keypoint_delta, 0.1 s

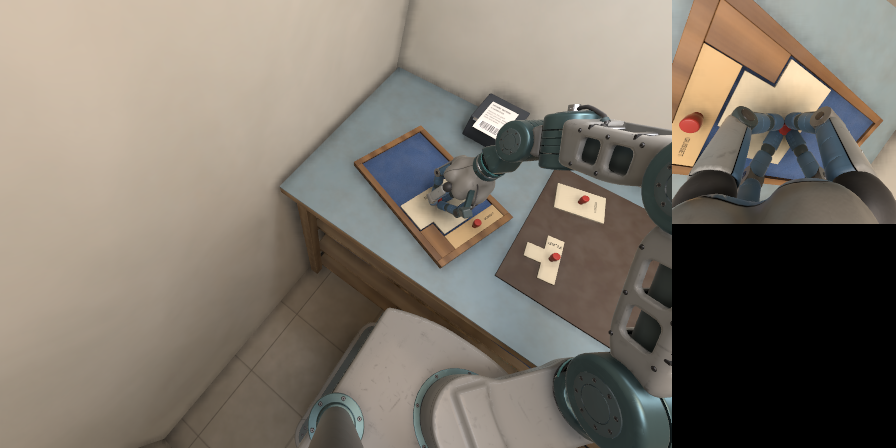R 253 683 399, -26 96 12, -35 -21 91, 11, tips 0 -14 156, 15 0 157, 0 17 156, -15 0 157. Base. Camera 727, 0 90 44, 100 0 0

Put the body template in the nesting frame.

R499502498497498511505503491t500514493i468504478m500467476r532504477 B500500500
